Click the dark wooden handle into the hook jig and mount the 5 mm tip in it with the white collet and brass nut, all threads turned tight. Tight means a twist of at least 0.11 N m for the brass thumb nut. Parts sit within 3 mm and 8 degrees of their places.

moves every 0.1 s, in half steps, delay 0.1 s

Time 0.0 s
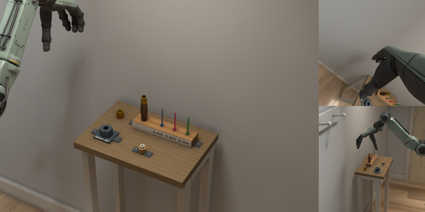C535 R426688607500600500538500593115t519487648i527625649m505626650r484626645e395682513

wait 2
Ri501500500m501500500r500488501
Ri502500500m502500500r500451492
Ri503500500m502500500r502430465
Rm502500500r503441438
Rr504473445
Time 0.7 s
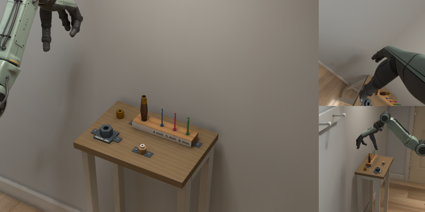C535 R426688607500600500538500593115t519487647i530625649m507626650r486553610e395682513

hold
Rr500500491
Ri500499500
R510502498t500504501i500494501m500496500
R525508494t500507501i500491501m500493500
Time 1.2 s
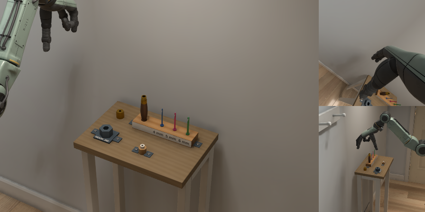C535 R426688607500600500538500593115t519487647i530624649m508626650r487548580e395682513

R550516487500502500500t500510501i500489500m500490500
R578522482500504500500t500510500i500490500m500490500
R592526479500504500500t500510500i500490500m500489500
R596528478500504500500t500510500i500490500m500489500
R594530479500506500500t500511500i500489500m500489500
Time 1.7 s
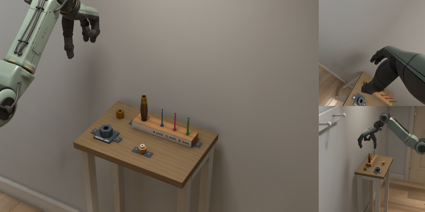C535 R447694602500600499540501592084t520504649i530605650m508608650r487548580e403682509

R594528479502506500500t500511500i500491500m500489500
R594528479502504500500t500509500i500496500m500495500
R594530479500504498500t500503500i500497500m500495500
R592534479500504498500t500503500m500497500
R585540479502504500500t500507499i500495499m500495499r500500499
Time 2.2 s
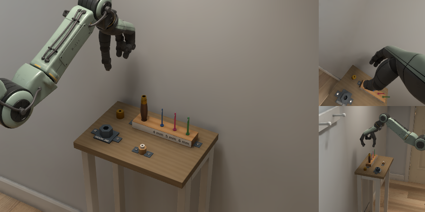C535 R474703596499600499544501590063t520515649i530596650m508597650r487548580e414679506

R578550480501504498500t499500500i501499500m500499500r500501500
R566558485500504498500t500503500i500498500m500498500r500501500
R551564489t500498500i500502500m500501500r500500501
R533566494501502498500
R517556496
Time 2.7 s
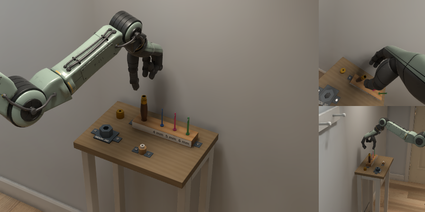C535 R490717592499600499546501589058t520518648i530594650m508595650r487549580e420677504

R504536499
R498518500
R498508500
hold
hold
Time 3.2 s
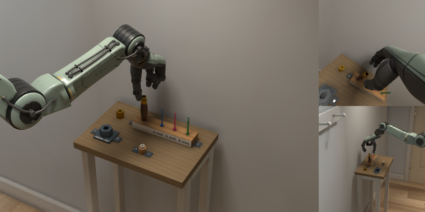C535 R491725591500600500547500588060t519517648i530595650m508596649r487548580e420677503

hold
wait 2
R500508500t500502500i500498500m500498500
R498516500t500505500i500495500m500496500
R498522499m500496500
R498526499t500504500i500495500m500496500
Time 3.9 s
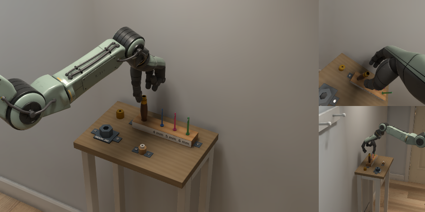C535 R491728592500600500547500588053t520520648i530591650m508592649r487548580e420678502

R497530497t500504500i500496500m500496500
R498530499i500496500m500496500
R498530499t500503500i500496500m500496500
R498528499t500503500i500496500m500496500
R498526499t500503500i500496500m500496500
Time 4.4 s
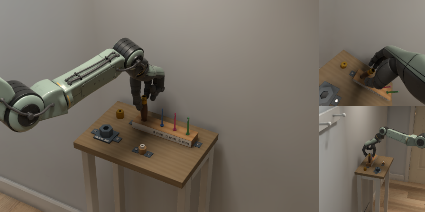C535 R490736591500600500547500588042t520525648i530585650m508586649r487548580e419679502

R500522500t500504500i500496500m500496500
R500520500i500496500m500496500
R500516500t500504500i500496500m500496500
R500510500t500504500i500496500m500496500
R500506500i500496500m500496500
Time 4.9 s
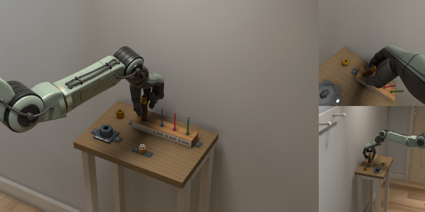C535 R490741591500600500547500588030t520530648i530579650m508580649r487548580e419679502

Rt500504500i500496500m500496500
Rt499504500i500496500m500496500
Rt499504500i500496500m500496500
Rt500504500i500496500m500496500
Rt500504500i500496500m500496500
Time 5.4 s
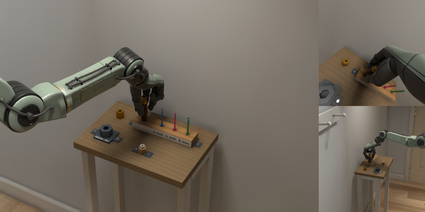C535 R490742591500600500547500588019t519536649i531573650m508574649r487548580e419679502

Rt500499500i500501500m500496500
Rt500499500i500501500m500496500
R500496500m500496500
R500476500t500502500i500499500m500501500
R498454499t501511497i499495498m500497498r500500498
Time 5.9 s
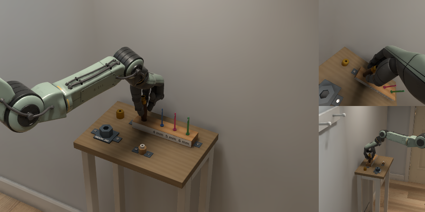C535 R490741591500600500547500588017t519535649i531574650m508569650r487548580e419679502

R484446494t502518495i499491497m500494497r500500496
R468452487t502521493i499490497m500491496
R445474477499500502500t502521493i498489497m500491496r500500496
R426492467t502524491i498487496m499489495r500500497
R417500465t503525491i497484494m499489495r500500497
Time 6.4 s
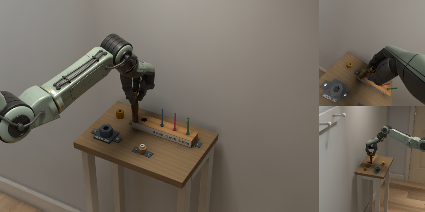C535 R479730586500600500547500588008t519543647i531572650m508567648r487549575e410686495

R417502467t503525490i497482493m499488494r500500497
R429506471t504526490i496480492r500501497
R442510475i495478492m500494498r500501497
R465514484t505526490i495477491m500498501r500501497
R484516494i495475490r500501497
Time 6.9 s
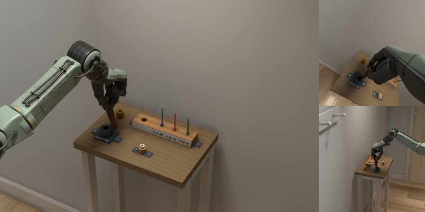C535 R461731579500600500547500588000t518546647i532574651m507557645r487550570e398694486

R493512498
Rt506526489i492473489m500498500r499502499
hold
Rt509523490i493475491
Ri499472490m501505503
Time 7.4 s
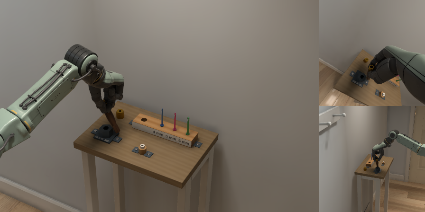C535 R461733578499600500547500588000t518548646i526578652m507553644r486552568e397694485

Rt506524490i500469489
Ri496466486
R500500500t506522491i494470488m500496497
hold
Ri494473489
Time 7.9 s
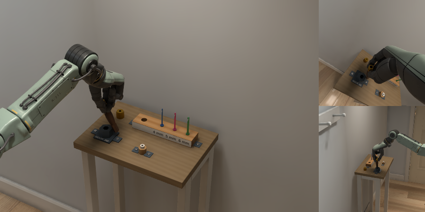C535 R461733578499600500547501588000t519548647i531576652m507554644r486552568e397694485

Rt505524490m499499500
R506494499501500504500t504524490i497470488m499499499
R512488499503500512500
R522482497505500519500
R528478495506500525500
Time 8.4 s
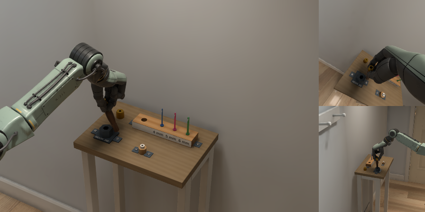C535 R463730578491600502547503588000t520547647i529576652m507553643r486552568e401693487

R519478495507500529500
R507484494505500530500t504521492i498472489m501500500r500500499
R494492493505500528500
R486496495505500521500
R487498497504500516500
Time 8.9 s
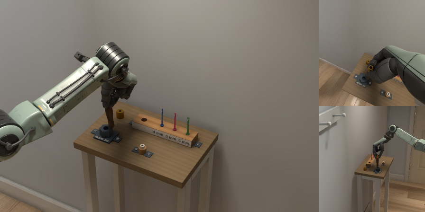C535 R463727577467594507545509589000t520546648i531575652m507553644r486552567e409690488

R493500498502500510500
R498500499t503522491i496472489
R498500499t503523490i496472488m499499499
Rt504524490i494472488
hold
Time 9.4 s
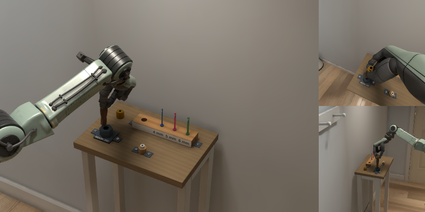C535 R461727576462592508545510589000t519546647i535573651m507553644r486552567e410689488

hold
Rt505519493i499474490m500501501
Rt504519493
Ri500472490
Rt503521492i498472489
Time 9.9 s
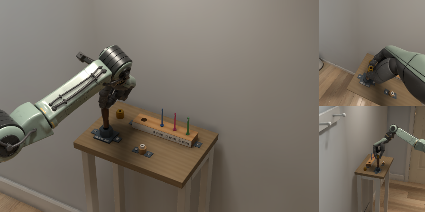C535 R461727576462592508545510589000t520545648i529575652m507553644r486552567e410690488

hold
R500500502
R501504504500490502500
R500508506501480504500
R501508504500482502500
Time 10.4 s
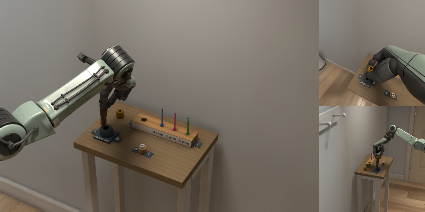C535 R461727577461592506540511591000t519545648i533572651m507553644r486552567e411689489

R500506502t505524490i493473488m500498499
R500506500500498500500t506525490
R500508498i492473488
R500508498
R500512500
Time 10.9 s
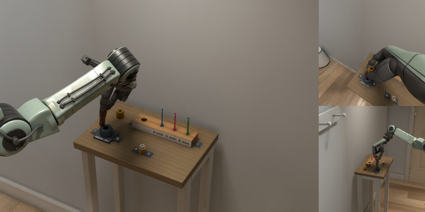C535 R461729577460592504534510594000t518545648i532573651m507553644r486552567e413687490

Rt507526490i497474489
hold
Ri496472488
hold
R498510499
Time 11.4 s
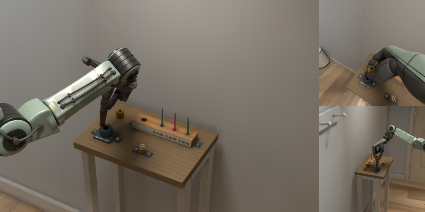C535 R462729578460591505534510594000t518544648i530573651m507552644r486552567e414687490

R498504500i497474489
R500498500498500499500
R499494502492500494500i496472488
R497492503488500486500
R494494501488500484500
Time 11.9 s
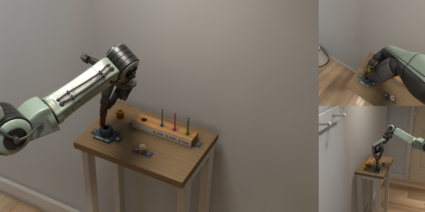C535 R462728578465593500534513593000t519545648i535571651m507553644r486552567e413687491

R494498501488500486500t508526489i491473487
R498500500492500492500
R500500500497500495500
R500500500
Rt509525489i489473487
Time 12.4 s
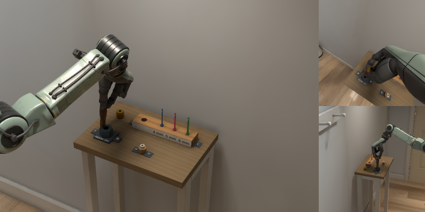C535 R461728578472596494536516592000t519545648i537570650m507553644r486552567e411687493

hold
hold
Rt510527489i493472487
hold
hold
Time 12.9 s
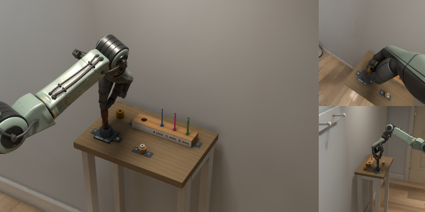C535 R461728578472596494535516592000t519544648i533571651m507552644r486552567e411687493

R500502502
R502504501500500502500
R502504501
R502504501500502500500
R500504500500508500500t511527489
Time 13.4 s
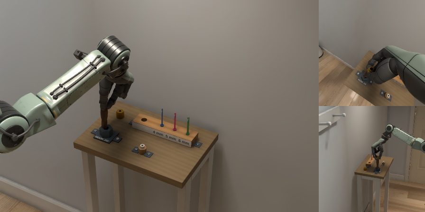C535 R462729578471596495535516592000t519544648i534571651m507552644r486552567e411687493

R500504498500510500500
R498504500500496500500
R499504502500482500500
R500506500498490500500
R500506498498504500500
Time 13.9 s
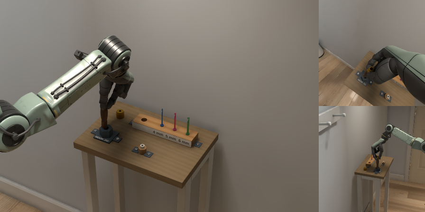C535 R462729578471596494533516593000t520544648i534571651m507552644r486552567e412687493

R498504499500506500500
hold
R500506500t512527489
hold
R500504500
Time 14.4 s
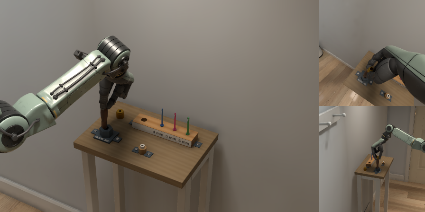C535 R462729578471596495535516592000t520544648i535571651m507552643r486552567e411687493

R498500500
R498496500498502500500
R500492498498514499500
R499490496499526496500
R497494497499528496500
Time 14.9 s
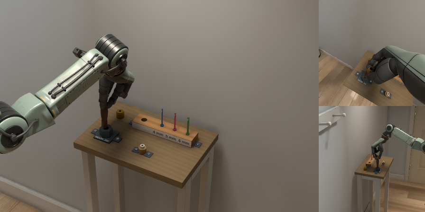C535 R462728578471596496542517589000t521544648i535571651m507552643r486552567e410687493

R500496498497524497500
R500500498498516499500
R500500500
R500500500500502500500
hold
